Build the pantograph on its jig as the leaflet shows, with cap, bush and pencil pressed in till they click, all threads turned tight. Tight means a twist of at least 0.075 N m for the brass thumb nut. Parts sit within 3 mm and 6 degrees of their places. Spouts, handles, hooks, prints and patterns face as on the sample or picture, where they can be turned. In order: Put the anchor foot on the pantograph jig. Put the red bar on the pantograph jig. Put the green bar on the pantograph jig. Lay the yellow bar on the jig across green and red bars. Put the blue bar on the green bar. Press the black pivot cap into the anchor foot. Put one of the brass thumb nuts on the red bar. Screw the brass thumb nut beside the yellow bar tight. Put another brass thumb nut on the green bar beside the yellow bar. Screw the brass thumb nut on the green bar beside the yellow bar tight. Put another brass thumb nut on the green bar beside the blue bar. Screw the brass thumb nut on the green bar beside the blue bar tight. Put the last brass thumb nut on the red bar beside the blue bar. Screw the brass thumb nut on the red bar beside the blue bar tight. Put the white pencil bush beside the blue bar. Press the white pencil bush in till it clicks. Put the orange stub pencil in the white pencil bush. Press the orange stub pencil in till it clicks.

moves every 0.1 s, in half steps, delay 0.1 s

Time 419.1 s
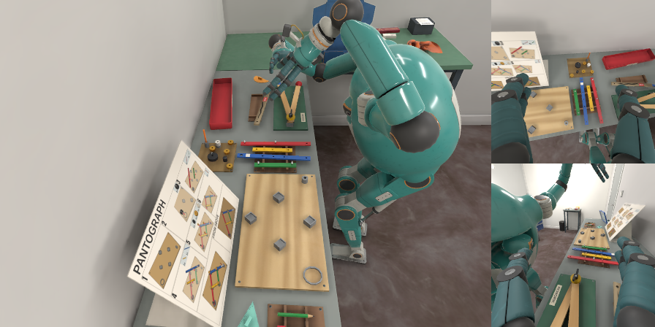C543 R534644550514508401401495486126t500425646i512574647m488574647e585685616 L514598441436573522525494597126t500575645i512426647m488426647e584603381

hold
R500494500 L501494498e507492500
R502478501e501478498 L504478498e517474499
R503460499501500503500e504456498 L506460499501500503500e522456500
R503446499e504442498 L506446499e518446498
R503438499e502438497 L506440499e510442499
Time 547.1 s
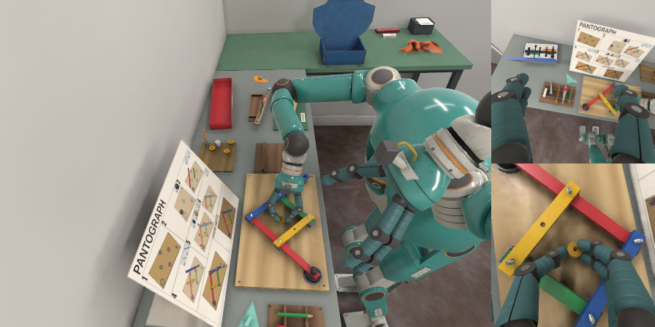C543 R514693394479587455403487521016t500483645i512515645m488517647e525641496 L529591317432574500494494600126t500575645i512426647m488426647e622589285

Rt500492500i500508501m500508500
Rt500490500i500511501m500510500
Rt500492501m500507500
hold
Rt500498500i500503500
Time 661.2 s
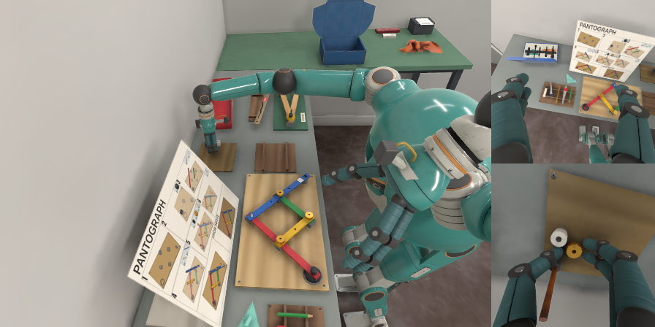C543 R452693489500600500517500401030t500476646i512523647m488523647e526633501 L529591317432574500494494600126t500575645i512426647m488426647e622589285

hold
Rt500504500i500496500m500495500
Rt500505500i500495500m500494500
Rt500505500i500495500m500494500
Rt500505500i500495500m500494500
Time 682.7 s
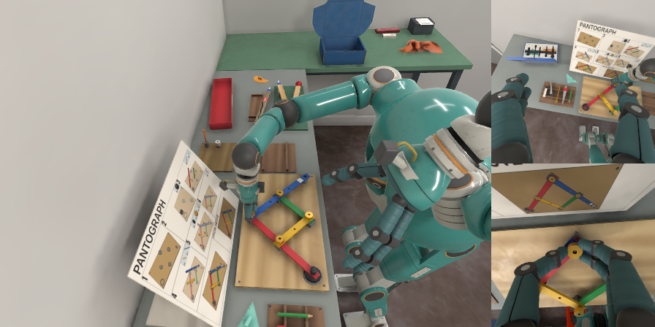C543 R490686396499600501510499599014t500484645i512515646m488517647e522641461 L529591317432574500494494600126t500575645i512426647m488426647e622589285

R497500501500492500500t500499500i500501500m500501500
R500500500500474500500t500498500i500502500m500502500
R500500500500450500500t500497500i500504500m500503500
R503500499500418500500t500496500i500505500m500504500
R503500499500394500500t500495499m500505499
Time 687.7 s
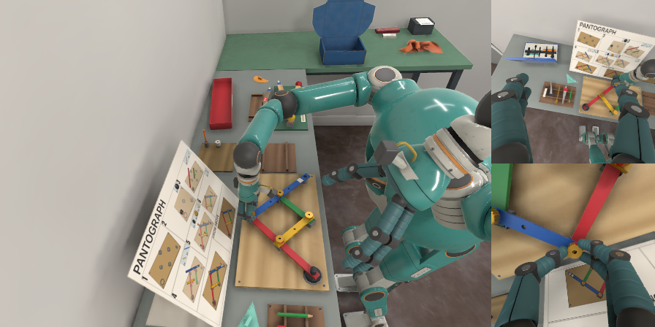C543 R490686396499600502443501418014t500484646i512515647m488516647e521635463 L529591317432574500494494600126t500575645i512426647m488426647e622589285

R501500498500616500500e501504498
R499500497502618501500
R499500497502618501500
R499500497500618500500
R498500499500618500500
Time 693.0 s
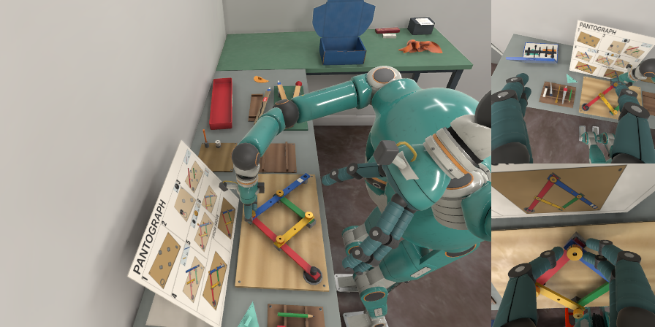C543 R489686395499600501509499600030t500476646i512525647m488522647e522641461 L529591317432574500494494600126t500575645i512426647m488426647e622589285

hold
hold
R500498500501476498500
R503494499501452498500
R503496499500442500500
R502498501500444500500t500504500i500495500m500495500
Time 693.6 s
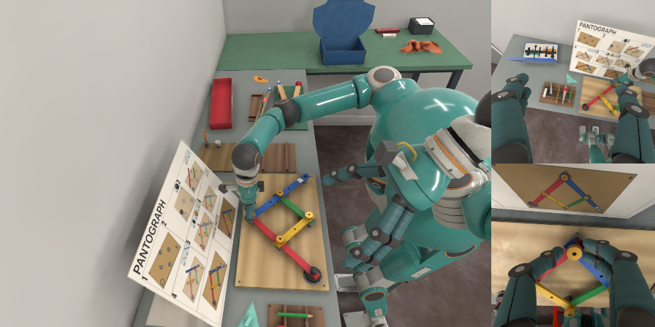C543 R490686395500600502486498599029t500476646i512523647m488522647e522640461 L529591317432574500494494600126t500575645i512426647m488426647e622589285

R500500500500462500500t500505500i500494500
R500500500500480500500t500505500i500494500m500494500
Rt500505500i500494500m500494500
R500500500500500500500t500501500i500494500m500497500
R500502500500516500500i500494500m500500499
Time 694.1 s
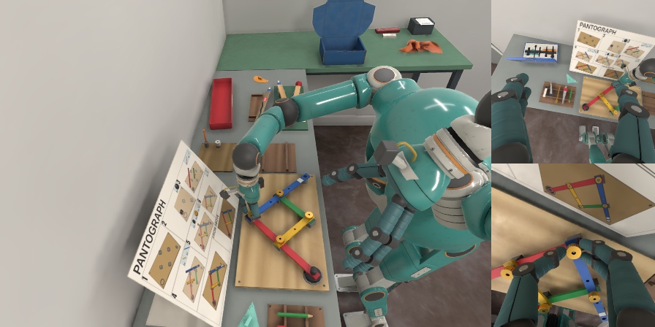C543 R490686396499600502462498593017t500481646i512515647m488517647e522640461 L529591317432574500494494600126t500575645i512426647m488426647e622589285

R500504500500532500500i500494499
R500502500500542500500t500507498i500496498m500494498e499500502
R500500500500546500500t500516494i500490496m500486496
R500500500500542500500t500524488i500485492m500479492
R501500498500534500500m500478491
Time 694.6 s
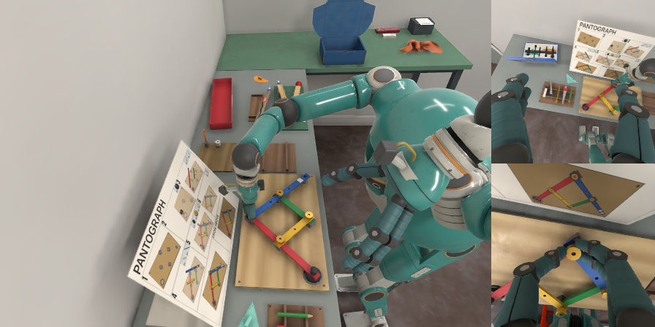C543 R489686396499600502494498600013t500483645i512510646m488517647e522641461 L529591317432574500494494600126t500575645i512426647m488426647e622589285

R498500499500524500500t500524488i500485493m500477490
R498500499500516500500
Rm500476490
hold
hold
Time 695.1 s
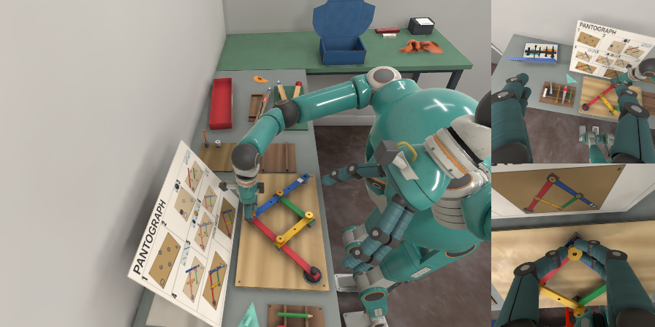C543 R489686396500600502510498599013t500484645i512510646m488518647e522641460 L529591317432574500494494600126t500575645i512426647m488426647e622589285

Rt500512495i500493497m500488496
Rt500501500i500499500m500499500
Rt500499500i500501500m500501500
Rt500497500i500503500m500502500
Rt500497500i500504500m500503500
Rt500495500i500509500m500504499
Ri500511500m500504499
Ri500508500m500501499
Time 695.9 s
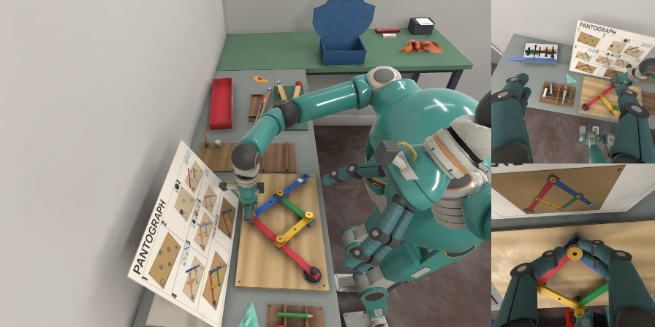C543 R489686395500600502510498599026t500478645i512519646m488523647e522641460 L529591317432574500494494600126t500575645i512426647m488426647e622589285

Ri500503501
Rm500499500
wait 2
R502498501500466500500
R502496501500428500500
R503496499498404499500
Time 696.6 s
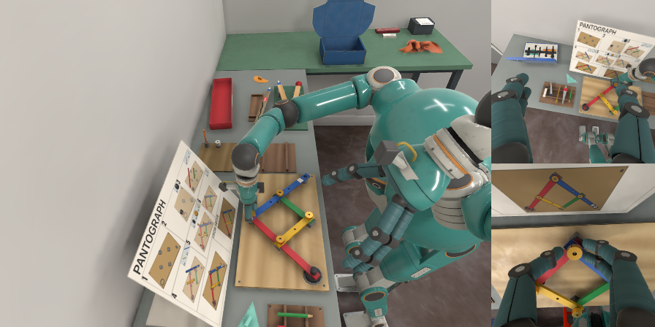C543 R489686396499600502493498600028t500477645i512522647m488522646e522641461 L529591317432574500494494600126t500575645i512426647m488426647e622589285

R503498499498390499500e497486508
R504500501500384500500
R503500502500382500500
R502500501498382499500
R501500503498382499500e497486508
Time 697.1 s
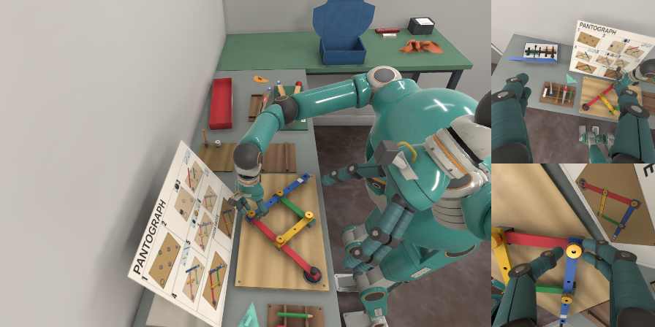C543 R490686396499600502411498545028t500477645i512522647m488522646e521638462 L529591317432574500494494600126t500575645i512426647m488426647e622589285

R501500503500382500500
R501500503500382500500
R501502503499384497500
R501500503499384497500
R499500502500382500500e498488503
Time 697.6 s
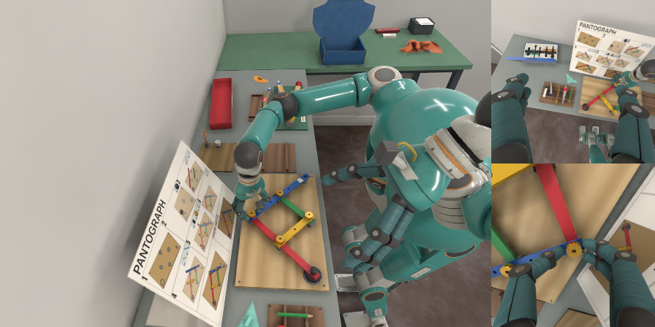C543 R490686396500600502418501442028t500477645i512522647m488522646e521636463 L529591317432574500494494600126t500575645i512426647m488426647e622589285

R499500502500384500500
R499500502500396500500
R497500501498414499500t500504500i500495500m500496500
R497500501498446499500i500494500m500495500
R499500502500476500500t500504500i500494500
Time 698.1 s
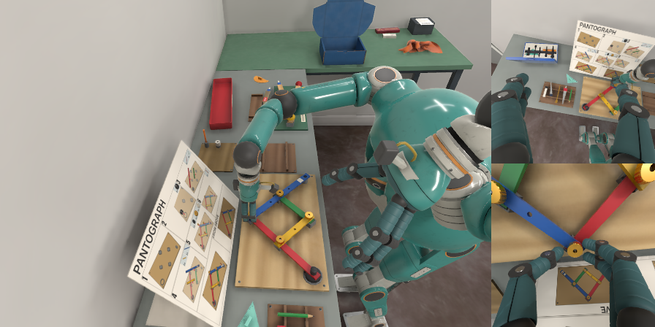C543 R490686397499600501497501400024t500479645i512520647m488521646e521634464 L529591317432574500494494600126t500575645i512426647m488426647e622589285

R502500501502496501500t500504500i500499499m500495500
R500500500500510500500t500504500i500500499m500495500
R500500500500536500500t500504500m500501500
R500500500500566500500t500501500i500498500m500499500e500498500
R503500499500592500500t500503499i500495499m500496499
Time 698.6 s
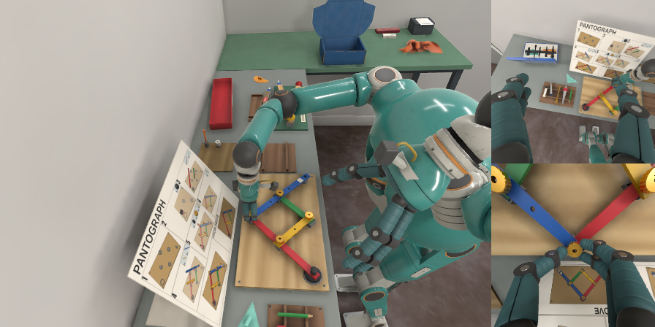C543 R490686397499600502485502401017t500483646i512518647m488517647e521634464 L529591317432574500494494600126t500575645i512426647m488426647e622589285

R502500497500610500500t500505498i500494498m500494498
R502502497502616501500
R501500498502618501500t500507497i500495499m500494498
R499500497500618500500t500506498i500497500e501504498
R498500499500618500500t500507497i500498500m500493498
